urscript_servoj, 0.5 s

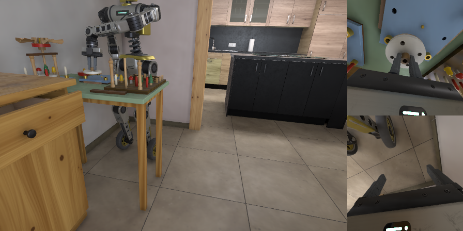R joints -32 16 -30 31 -33 2 -117, -143 -290 469, -7 5 -100, 6 -100 -5, 110. L joints 73 14 -97 93 -120 83 -71, 436 22 869, 20 10 -97, -45 90 -1, 21. Torso joints 465. Base. Camera 1265 1021 1032, -83 -42 -36, -47 88 4
servoj([-0.5509, 0.2765, -0.5292, 0.5475, -0.5761, 0.0279, -2.0371]) # right
rq_move(0) # right
servoj([1.2733, 0.2529, -1.6965, 1.6177, -2.0925, 1.4573, -1.2359]) # left
rq_move(206) # left
set_torso([0.465])
set_base([0.000, 0.000, 0.0000])

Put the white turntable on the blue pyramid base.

servoj([-0.5507, 0.2758, -0.5275, 0.5464, -0.5768, 0.0286, -2.0382]) # right
servoj([1.2035, 0.2393, -1.7265, 1.8061, -2.1510, 1.5734, -0.8556]) # left
rq_move(255) # left
